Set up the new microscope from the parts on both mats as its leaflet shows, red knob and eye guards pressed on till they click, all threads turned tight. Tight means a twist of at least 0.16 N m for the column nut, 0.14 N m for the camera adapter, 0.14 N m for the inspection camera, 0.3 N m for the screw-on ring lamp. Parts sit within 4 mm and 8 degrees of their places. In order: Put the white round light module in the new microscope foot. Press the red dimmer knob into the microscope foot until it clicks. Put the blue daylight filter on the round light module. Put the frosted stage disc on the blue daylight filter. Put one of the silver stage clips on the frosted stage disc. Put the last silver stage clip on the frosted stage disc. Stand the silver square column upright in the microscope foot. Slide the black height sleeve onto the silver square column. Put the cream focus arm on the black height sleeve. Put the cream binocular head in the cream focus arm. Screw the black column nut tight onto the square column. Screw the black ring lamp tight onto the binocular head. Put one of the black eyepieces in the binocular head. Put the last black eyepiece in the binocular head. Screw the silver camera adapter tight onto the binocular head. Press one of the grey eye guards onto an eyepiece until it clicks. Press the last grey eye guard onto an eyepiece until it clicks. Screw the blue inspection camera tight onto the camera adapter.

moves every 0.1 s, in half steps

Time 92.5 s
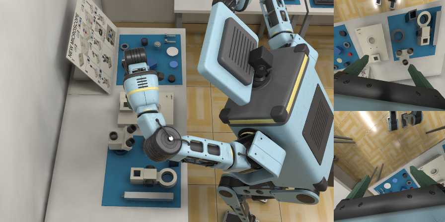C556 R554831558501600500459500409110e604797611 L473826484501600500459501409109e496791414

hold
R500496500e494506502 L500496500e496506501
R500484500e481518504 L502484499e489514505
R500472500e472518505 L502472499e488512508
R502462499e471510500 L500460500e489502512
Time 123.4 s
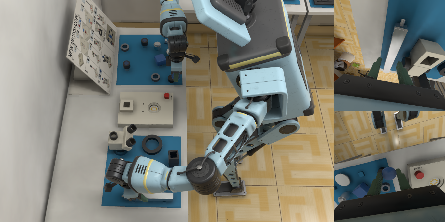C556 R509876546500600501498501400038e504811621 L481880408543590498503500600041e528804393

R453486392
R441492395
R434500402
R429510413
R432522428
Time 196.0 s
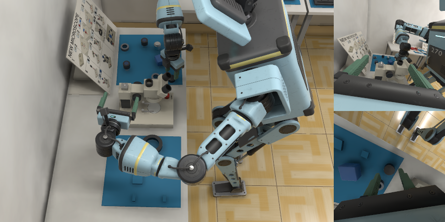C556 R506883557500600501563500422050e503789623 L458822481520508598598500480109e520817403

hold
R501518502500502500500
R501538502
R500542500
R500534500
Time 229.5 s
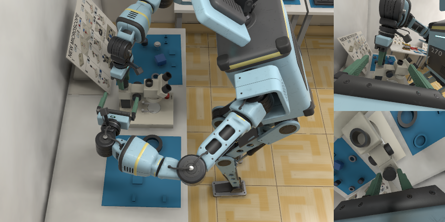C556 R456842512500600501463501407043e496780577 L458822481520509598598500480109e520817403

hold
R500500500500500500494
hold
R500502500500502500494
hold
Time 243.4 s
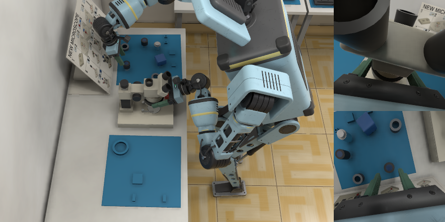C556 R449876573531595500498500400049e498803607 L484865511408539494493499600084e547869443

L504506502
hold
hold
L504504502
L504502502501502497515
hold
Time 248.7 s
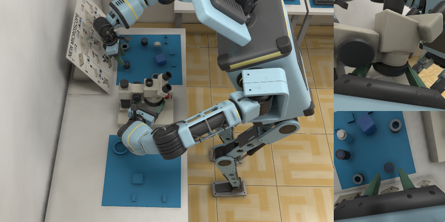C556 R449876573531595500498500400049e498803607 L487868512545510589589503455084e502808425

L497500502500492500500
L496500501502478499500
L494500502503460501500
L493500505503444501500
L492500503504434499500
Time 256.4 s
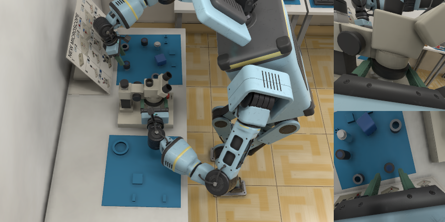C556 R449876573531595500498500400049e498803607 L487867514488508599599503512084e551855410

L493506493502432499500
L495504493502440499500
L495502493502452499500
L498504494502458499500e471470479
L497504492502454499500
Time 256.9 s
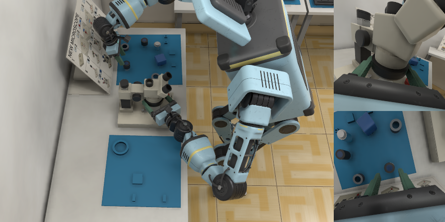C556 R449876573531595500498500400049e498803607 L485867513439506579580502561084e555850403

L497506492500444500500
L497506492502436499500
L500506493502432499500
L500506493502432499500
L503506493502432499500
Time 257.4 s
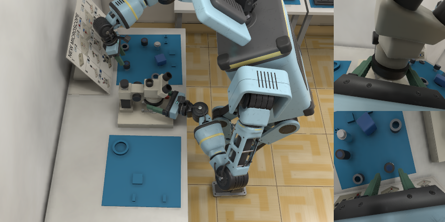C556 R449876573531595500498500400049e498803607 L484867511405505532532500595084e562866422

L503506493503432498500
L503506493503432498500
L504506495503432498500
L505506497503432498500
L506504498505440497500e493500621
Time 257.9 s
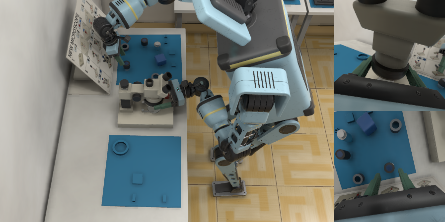C556 R449876573531595500498500400049e498803607 L484867509406504467467498594084e569876460

L504504499505454497500
L506504501503468498500
hold
hold
hold
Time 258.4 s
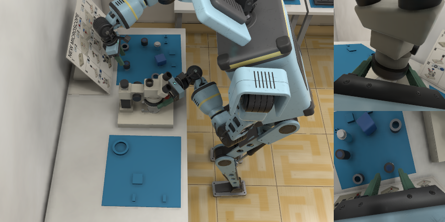C556 R449876573531595500498500400049e498803607 L484867509417506445445498583084e567875473

L504504502500500500514
hold
hold
hold
L499500503500508500500
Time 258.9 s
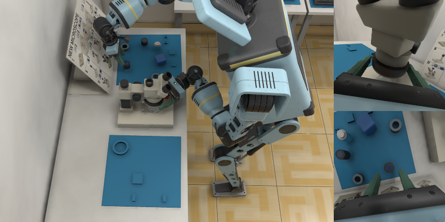C556 R449876573531595500498500400049e498802607 L484868509415506447447498585098e568875472

L499500503500524500500
L496502501499544498500
L496502501497566499500
L498500504497580502500e493486333
L499500506497586502500
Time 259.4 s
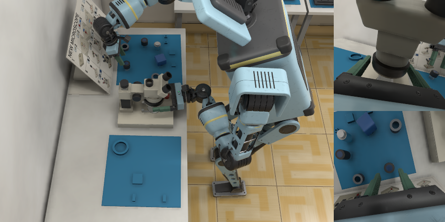C556 R449876573531595500498500400049e498803607 L484868510400505507507500600098e567872436

L500500507497586499500
L500498507497586499500
L502498506498582501500
L501498504498574501500e447410398
L501498504498568501500
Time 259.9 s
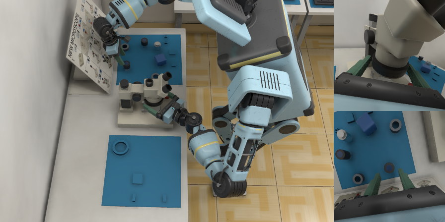C556 R449876573531595500498500400049e498803607 L485867512426505568568501574098e556854407

L502500503497558499500
L502502503497546499500
L501502502497538499500e540536523
L502506499496538498500e519528524
L501500502499544498500e480506514
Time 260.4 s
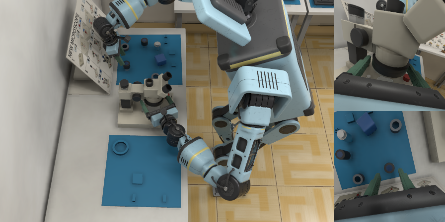C556 R449876573531595500498500400049e498803607 L486868513461508592592502539098e560855407

L503500505500556500500e437484507
L506498505498570501500e406474511
L507498503498576501500e396478532
L507498503497576499500
L506498501497566499500
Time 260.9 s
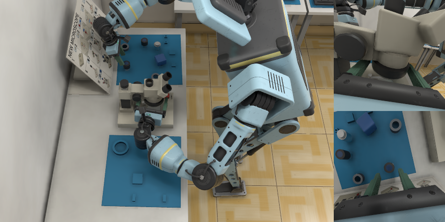C556 R449876573531595500498501400049e498802607 L487867513525508596597502475098e537850414

L506500501497552499496
L506500501497532499500
L503500501498512501496
hold
L500500500500500500496
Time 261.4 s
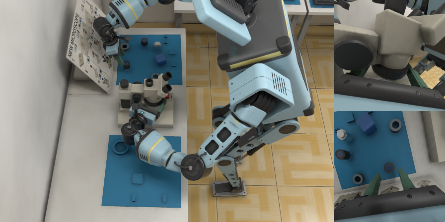C556 R449876573531595500498500400049e498803607 L488867513543509590590502456086e527848422

hold
L500500500500500500496
hold
hold
hold
L498500501500500500496e506512508
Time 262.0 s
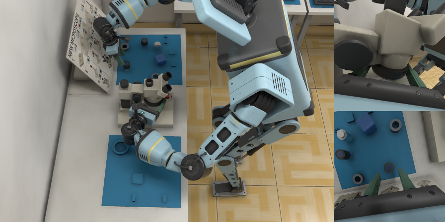C556 R449876573531595500498500400049e498803607 L488867513544509589590502456084e527848422

Le512520514
L498500501500496500500e516520509
L498502501500484500500e531516489
L497502502500466500500
L496502501502448499500
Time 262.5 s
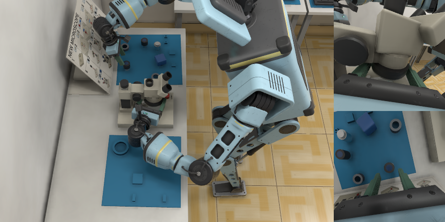C556 R449876573531595500498500400049e498803607 L488867513527509596596502473084e534853420

L494502499503438501500
L493504497502434499500
L492504496502434499500
L494504495502436499500
L495506493500440500500
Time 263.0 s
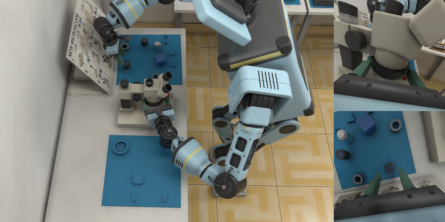C556 R449876573531595500498500400049e498803607 L486867513466507594594502534084e558856409

L495504493500448500500
L497502495502458499500e477462467
L498502494502464499500
L498504494500462500500e481492496
L498504494500450500500
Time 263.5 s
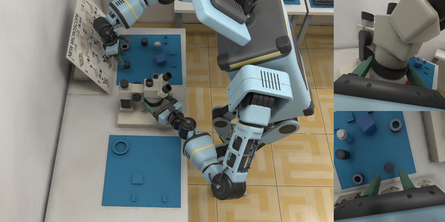C556 R449876573531595500498500400049e498803607 L485867513431506572572502569084e555850404

L497506492502438499500
L498506494502434499500
L500506493502432499500
L500506493502432499500
L501506494503432498500
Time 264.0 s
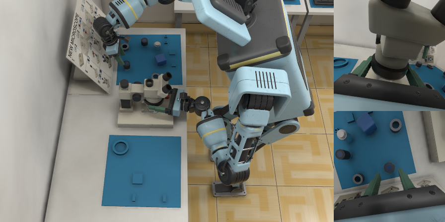C556 R449876573531595500498500400049e498803607 L484867511401504516516500599084e564869427

L501506494503432498500
L504506495503432498500
L504506495503432498500
L505504497503436498500
L504504499503450498500
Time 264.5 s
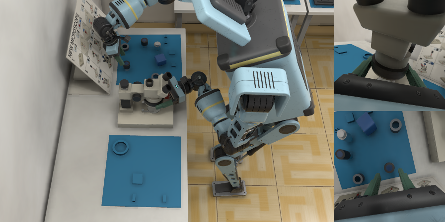C556 R449876573531595500498500400049e498803607 L484867509411505455455498589084e569876464

L506504501503464498500e487490569
L504504502503482498500
L504504502502494499500
hold
hold
L504504502500500500514
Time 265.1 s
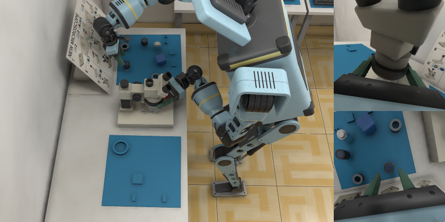C556 R449876573531595500498500400049e498803607 L484867509417506445445498583084e567875474

hold
hold
hold
L498500501500504500500
L498500501500518500500
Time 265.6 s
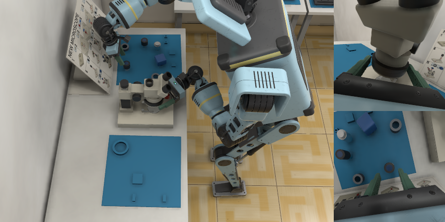C556 R449876573531595500498500400049e498803607 L484867509415506447447498585098e568875473

L497500502499538498500
L497500502497560499500
L497502502497578502500
L499502506498586501500e481470322
L500500507497586499500
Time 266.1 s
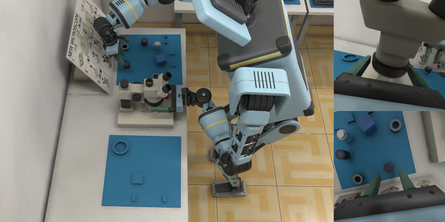C556 R449876573531595500498500400049e498803607 L484867511401506510510499599098e568873439

L500498507496586501500
L502498506498584501500
L502498506498576501500e446408385
L501498504498568501500
L501498502499562498500
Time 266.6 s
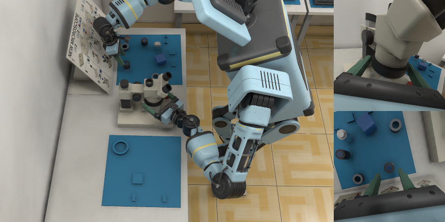C556 R449876573531595500498500400049e498803607 L485867512432506573573501568098e555852405

L502500503497552499500
L501502502497544499500e537528519
L501504502497540499500
L503502501497542499500e490512517
L505502504497556499500e440486504
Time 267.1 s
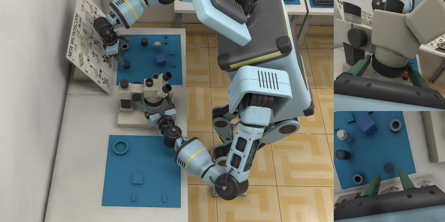C556 R449876573531595500498500400049e498803607 L486867513470509595595502530098e558855407

L505498504500570500500e407472510
L505496504500576500500
L507498503498576501500
L507500503497568499500
L506498501497554499496
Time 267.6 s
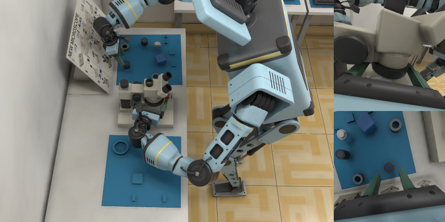C556 R449876573531595500498500400049e498803607 L488867513534508594594502465098e533849417

L503498501497534499500
L503500501498514501496
hold
L500502500498500501496
hold
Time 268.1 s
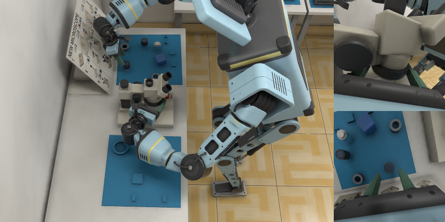C556 R449876573531595500498500400049e498802607 L488867513544510589590502456087e527848422

L500500500500500500496
hold
L500500500500498500496
hold
L500500500500500500500
hold
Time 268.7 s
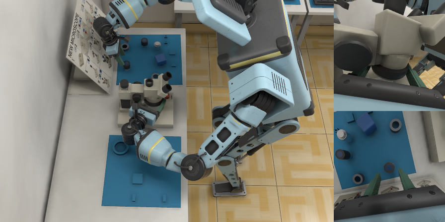C556 R449876573531595500498500400049e498802607 L488867513543510590590502456084e527848422

Le503510508
Le509518513
L498500501500498500500
L498500501502486499500e526516492
L496502501502468499500
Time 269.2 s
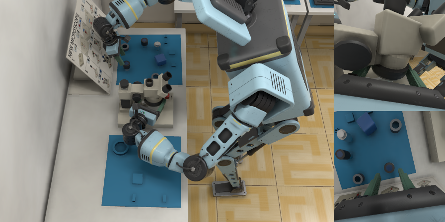C556 R449876573531595500498500400049e498803607 L488867513540509591592502460084e530851422

L496502501502450499500
L494502499502438499500
L493504497502434499500
L494504495502434499500
L494504495502438499500
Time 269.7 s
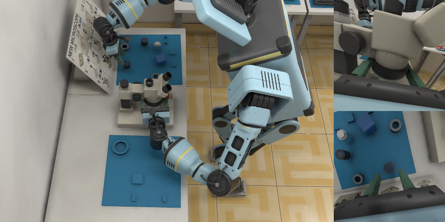C556 R449876573531595500498500400049e498803607 L487867513484508598599503516084e553856410

L495506493502440499500
L495504493502446499500
L497502495502456499500
L498502494502460499500e463464474
L498504494502458499500e489500502
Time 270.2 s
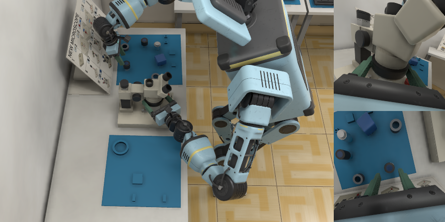C556 R449876573531595500498500400049e498803607 L485866513437506577577502563084e555851404

L498506494500446500500
L498506494502436499500
L500506493501434497500
L500506493501434497500
L503506493503432498500
